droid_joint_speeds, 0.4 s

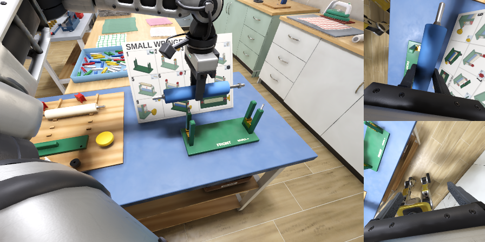R joints 129 50 -94 124 -54 98 -105, 297 -168 1194, 0 0 -100, 0 -100 0, 110. L joints 114 45 -112 101 -74 83 8, 448 206 1067, -1 0 -100, 70 72 0, 39. Torso joints 472. Base. Head 32 47. Camera 108 42 1344, 58 36 -73, 53 -85 0

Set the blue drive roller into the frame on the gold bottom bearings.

[0.00, -0.01, 0.00, 0.00, 0.00, 0.00, 0.01, 0.00, -0.27, -0.65, 0.08, -0.57, 0.02, -0.11, 0.09, 0.76, 0.000, 0.000, 0.000, 0.000, 0.00, 0.00]
